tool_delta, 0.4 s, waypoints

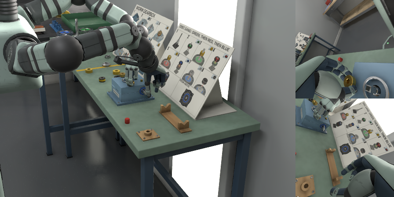R 21 523 1197, 0 100 -1, 52 0 86, 20, tips 13 16 105, 13 62 105, 5 37 62, -9 34 55. L -62 605 1482, 1 100 -1, 22 0 97, 18, tips 13 -24 104, 20 -55 105, 5 -55 105, -8 -36 47. Base. Camera 695, 0 42 91, 100 -1 0

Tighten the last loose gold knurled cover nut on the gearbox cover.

R500500500500501500501t500500500i500501500m501500500r500500500 L499500500500501571498t501501500i499500500m500501500r500500500 B500500500
